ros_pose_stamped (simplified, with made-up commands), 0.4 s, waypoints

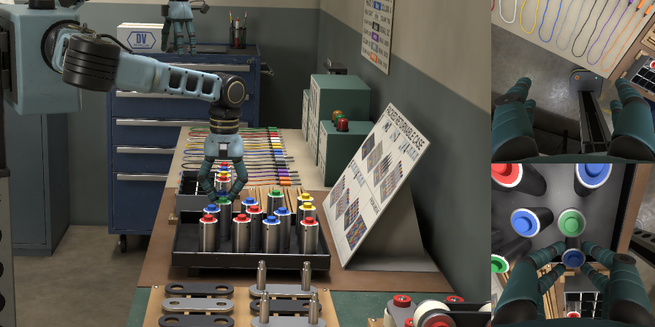R 318 -454 112, 0 0 -100, -90 43 0, 21, tips 19 -17 131, 19 20 131, -19 19 131, -19 -19 131. L 464 173 337, 0 0 -100, 0 -100 0, 112, tips 19 66 131, 19 -66 131, -19 -66 131, -19 66 131. Base. Camera -364 -1911 603, 43 86 -26, 90 -44 3
right_pose: {position: {x: 0.3177, y: -0.4545, z: 0.1116}, orientation: {x: -0.535, y: 0.845, z: 0.002, w: 0.000}}
right_gripper: {position: 0.0208}
right_thumb: {thumb_x: 0.0186, thumb_y: -0.0174, thumb_z: 0.1313}
right_index: {index_x: 0.0186, index_y: 0.0196, index_z: 0.1308}
right_middle: {middle_x: -0.0186, middle_y: 0.0185, middle_z: 0.1314}
right_ring: {ring_x: -0.0186, ring_y: -0.0191, ring_z: 0.1312}
left_pose: {position: {x: 0.4644, y: 0.1726, z: 0.3374}, orientation: {x: -1.000, y: 0.000, z: 0.001, w: 0.000}}
left_gripper: {position: 0.1117}
left_thumb: {thumb_x: 0.0186, thumb_y: 0.0661, thumb_z: 0.1310}
left_index: {index_x: 0.0186, index_y: -0.0661, index_z: 0.1311}
left_middle: {middle_x: -0.0186, middle_y: -0.0661, middle_z: 0.1311}
left_ring: {ring_x: -0.0186, ring_y: 0.0661, ring_z: 0.1310}
base: {forward: 0.0000, left: 0.0000, turn_left: 0.000}

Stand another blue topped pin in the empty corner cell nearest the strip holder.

right_pose: {position: {x: 0.3175, y: -0.4541, z: 0.1044}, orientation: {x: -0.535, y: 0.845, z: 0.001, w: 0.001}}
right_gripper: {position: 0.0099}
right_thumb: {thumb_x: 0.0188, thumb_y: -0.0108, thumb_z: 0.1297}
right_index: {index_x: 0.0186, index_y: 0.0144, index_z: 0.1308}
right_middle: {middle_x: -0.0186, middle_y: 0.0106, middle_z: 0.1299}
right_ring: {ring_x: -0.0186, ring_y: -0.0127, ring_z: 0.1307}
left_pose: {position: {x: 0.4643, y: 0.1725, z: 0.3374}, orientation: {x: -1.000, y: 0.000, z: 0.001, w: 0.001}}
base: {forward: 0.0000, left: -0.0002, turn_left: 0.000}
